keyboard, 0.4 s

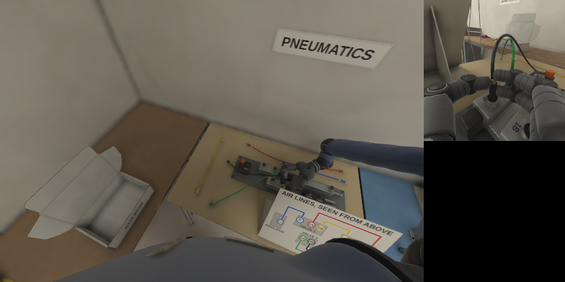R 372 827 358, -92 14 -36, -37 -4 93, 5, tips 0 -17 158, 15 7 160, -15 13 159. Base. Camera 923, 0 80 60, 100 1 0

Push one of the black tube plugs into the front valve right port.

> a1 f10 w1 x5 thumb 0 2 -1 index 0 -1 -1 middle 0 -1 -1
